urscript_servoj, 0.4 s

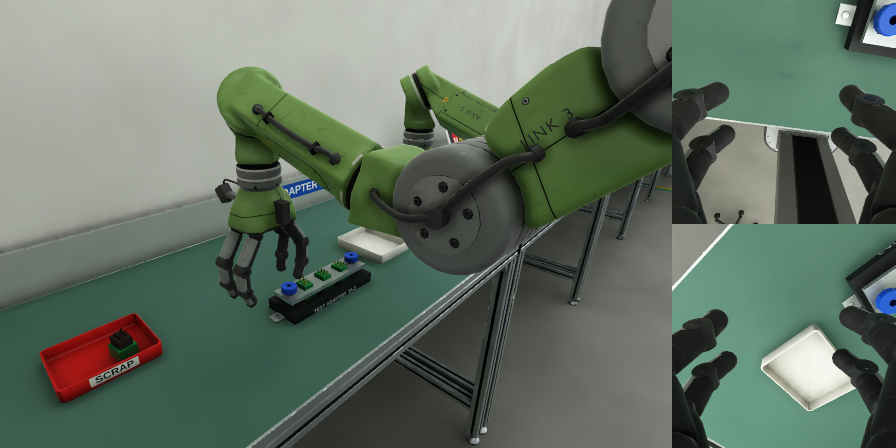R joints -1 -12 33 90 122 145 71, 440 -193 149, 0 1 -100, 62 79 1, 80, tips 18 -48 147, 18 48 146, -18 47 147, -18 -47 147. L joints -2 -23 57 72 131 133 -131, 443 187 151, 0 0 -100, 12 -99 0, 79, tips 19 48 147, 18 -48 147, -18 -48 147, -18 47 147. Torso joints 844. Base. Camera 13 479 459, 64 -66 -39, -72 -70 0
servoj([-0.0091, -0.2028, 0.5748, 1.5770, 2.1373, 2.5336, 1.2350]) # right
rq_move(93) # right
set_thumb([0.018, -0.048, 0.147]) # right
set_index([0.018, 0.048, 0.146]) # right
set_middle([-0.018, 0.047, 0.147]) # right
set_ring([-0.018, -0.047, 0.147]) # right
servoj([-0.0299, -0.4026, 0.9886, 1.2583, 2.2791, 2.3284, -2.2842]) # left
rq_move(95) # left
set_thumb([0.019, 0.048, 0.147]) # left
set_index([0.018, -0.048, 0.147]) # left
set_middle([-0.018, -0.048, 0.147]) # left
set_ring([-0.018, 0.047, 0.147]) # left
set_torso([0.844])
set_base([0.000, 0.000, 0.0000])

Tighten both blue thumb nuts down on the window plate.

rq_move(92) # right
set_index([0.018, 0.048, 0.147]) # right
set_middle([-0.018, 0.048, 0.147]) # right
set_ring([-0.018, -0.048, 0.147]) # right
servoj([-0.0290, -0.4014, 0.9842, 1.2585, 2.2825, 2.3231, -2.2815]) # left
rq_move(94) # left
set_ring([-0.018, 0.048, 0.147]) # left
set_base([0.000, 0.000, -0.0001])
